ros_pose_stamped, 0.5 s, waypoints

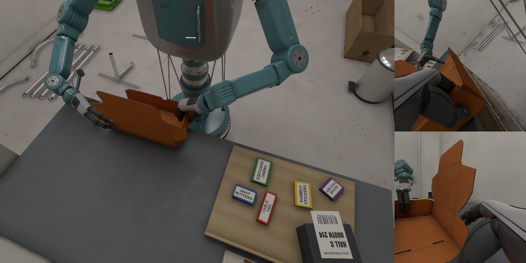R 502 -157 809, -24 72 -66, 73 58 37, 96, tips 15 -12 123, 21 106 124, 4 106 125. L 415 133 801, 7 -9 -99, -3 100 -9, 3, tips 15 -39 123, 21 -57 124, 4 -58 124. Base. Camera 855 351 1499, -49 -20 -85, -34 94 -3
right_pose: {position: {x: 0.5017, y: -0.1566, z: 0.8095}, orientation: {x: -0.329, y: -0.848, z: -0.318, w: 0.265}}
right_gripper: {position: 0.0960}
right_thumb: {thumb_x: 0.0150, thumb_y: -0.0119, thumb_z: 0.1229}
right_index: {index_x: 0.0211, index_y: 0.1061, index_z: 0.1240}
right_middle: {middle_x: 0.0037, middle_y: 0.1058, middle_z: 0.1250}
left_pose: {position: {x: 0.4146, y: 0.1325, z: 0.8011}, orientation: {x: -0.015, y: 0.998, z: -0.047, w: 0.037}}
left_gripper: {position: 0.0032}
left_thumb: {thumb_x: 0.0151, thumb_y: -0.0393, thumb_z: 0.1226}
left_index: {index_x: 0.0208, index_y: -0.0569, index_z: 0.1242}
left_middle: {middle_x: 0.0043, middle_y: -0.0581, middle_z: 0.1242}
base: {forward: 0.0000, left: 0.0000, turn_left: 0.000}

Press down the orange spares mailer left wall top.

right_pose: {position: {x: 0.5049, y: -0.1192, z: 0.7866}, orientation: {x: -0.311, y: -0.855, z: -0.313, w: 0.273}}
right_thumb: {thumb_x: 0.0150, thumb_y: -0.0120, thumb_z: 0.1228}
right_index: {index_x: 0.0211, index_y: 0.1053, index_z: 0.1239}
right_middle: {middle_x: 0.0038, middle_y: 0.1060, middle_z: 0.1250}
left_pose: {position: {x: 0.4147, y: 0.1325, z: 0.8013}, orientation: {x: -0.015, y: 0.998, z: -0.048, w: 0.037}}
left_gripper: {position: 0.0000}
left_thumb: {thumb_x: 0.0190, thumb_y: -0.0705, thumb_z: 0.1064}
left_index: {index_x: 0.0200, index_y: -0.0333, index_z: 0.1120}
left_middle: {middle_x: 0.0049, middle_y: -0.0446, middle_z: 0.1173}
